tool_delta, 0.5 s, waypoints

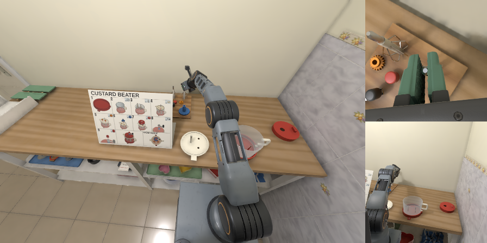R 14 508 751, -42 69 59, 81 0 58, 8. Base. Camera 627, 0 76 65, 100 0 0

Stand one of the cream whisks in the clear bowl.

R520501481500500500492
